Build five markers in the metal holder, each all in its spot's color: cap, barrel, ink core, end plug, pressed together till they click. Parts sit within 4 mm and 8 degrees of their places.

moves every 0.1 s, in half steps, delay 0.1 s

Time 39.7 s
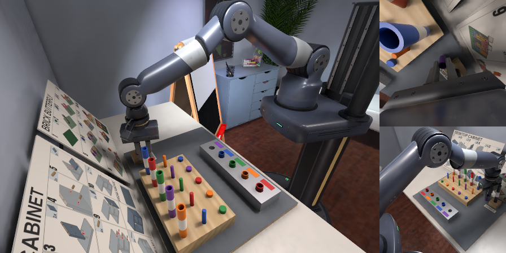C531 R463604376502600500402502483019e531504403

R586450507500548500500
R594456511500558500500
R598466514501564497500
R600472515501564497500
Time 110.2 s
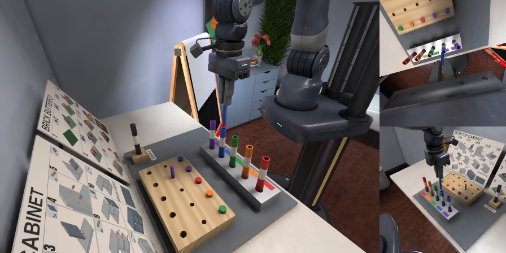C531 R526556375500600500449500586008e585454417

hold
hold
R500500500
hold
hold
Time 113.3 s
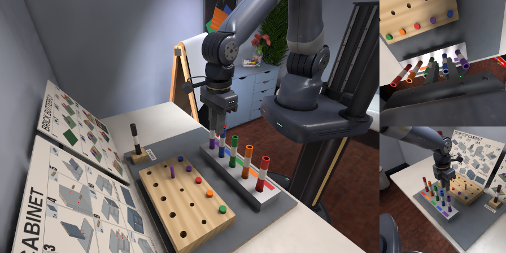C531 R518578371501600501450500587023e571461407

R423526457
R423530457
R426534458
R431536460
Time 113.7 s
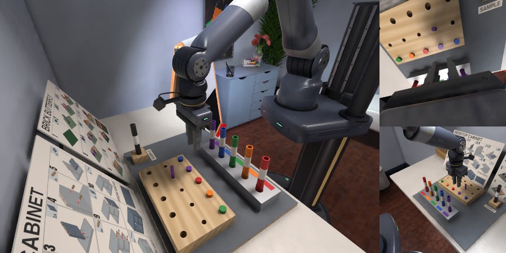C531 R501585361501600501450500587023e558473399

R439534466
R453530473
R465528481
R481522490
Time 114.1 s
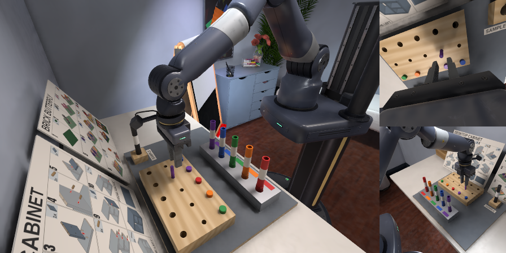C531 R489592354501600501450500587023e548486393

R493514498498498501500
hold
R501500502
hold
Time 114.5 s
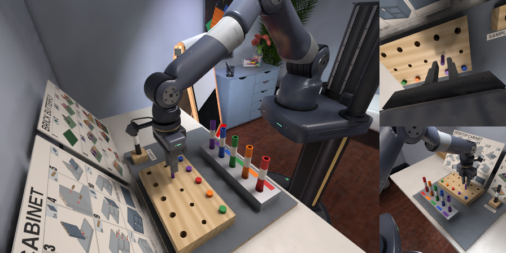C531 R487595353501600501449500586023e546490392

hold
R503498501501500502476
hold
hold
hold
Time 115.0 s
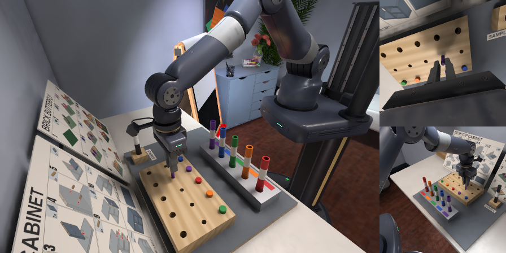C531 R487595353500600501449499586010e546490391

hold
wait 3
R501484504
R501470504497502499500
R503454503
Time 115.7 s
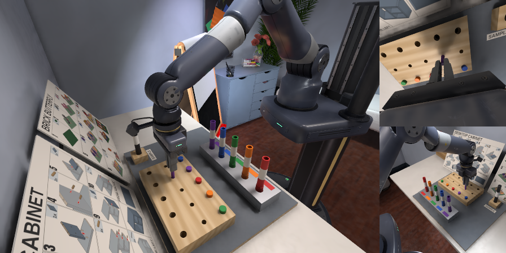C531 R487594353500600501449499586008e546489392

R505444507500500500500
R516434519
R533430535
R544430547
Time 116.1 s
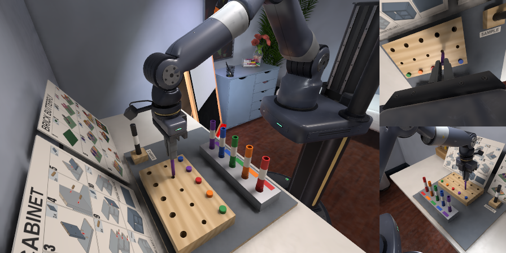C531 R488583354500600500450500586008e550482395

R551436553
R555440558
R558442561
R559446563
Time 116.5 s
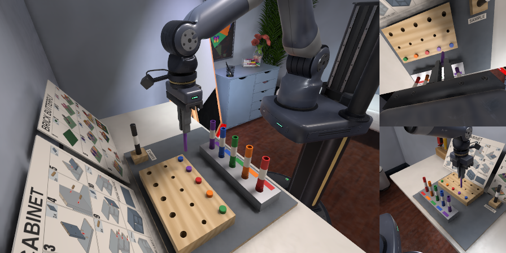C531 R498569365500600500450500586008e561468404

R559452565
R559460563
R553468559
R545478549
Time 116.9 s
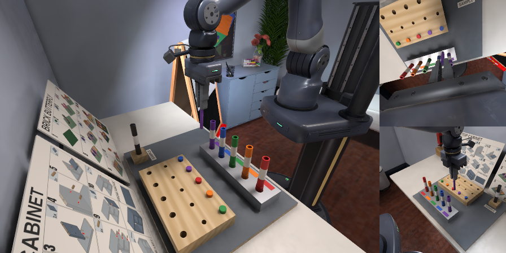C531 R511558379500600500450500586008e575458415

R536490538
R522502524
R510508513
R504508505
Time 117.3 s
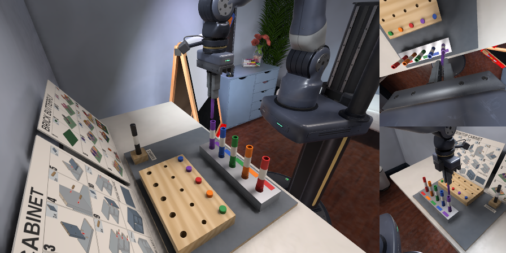C531 R519556387500600500450500587008e583454420

R501504502
hold
R501500502
hold
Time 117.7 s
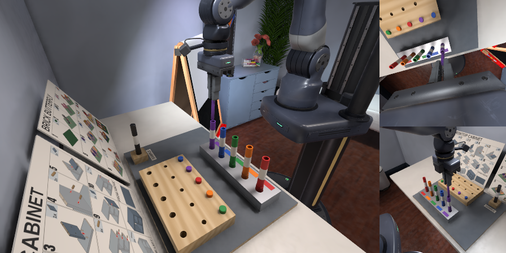C531 R519557388501600500450500586008e583454420

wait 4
R500500500
hold
hold
hold
R501504502499500498500
R501508502
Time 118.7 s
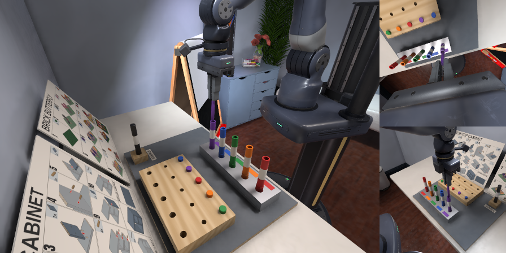C531 R519558388501600500450500586008e583454420

R501514502
R503520501
R503532501
R501544502
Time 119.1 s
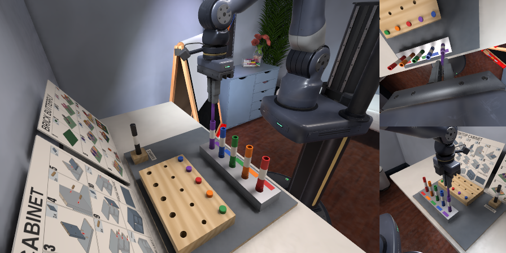C531 R519561387502600500450501586008e581455419

R501554502
R501558502
R501548502
R501534502
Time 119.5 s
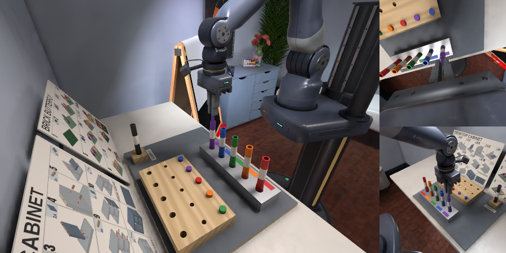C531 R519572388502600500450501586008e575457416

R503516501
R503504501
hold
hold
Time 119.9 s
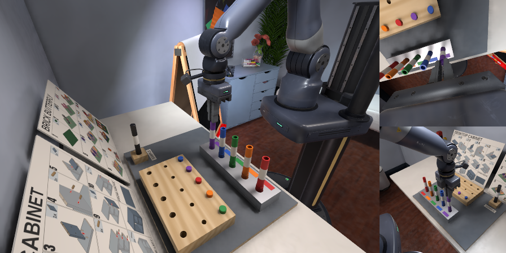C531 R519577387501600500450501586008e573459415

R501498502500500500515
hold
hold
hold
hold
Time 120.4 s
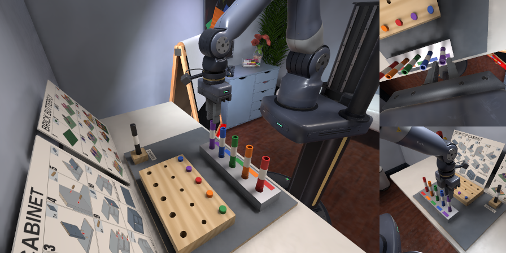C531 R519577387501600500450501586023e573459415

hold
hold
hold
R491496493500500500509
R479494478
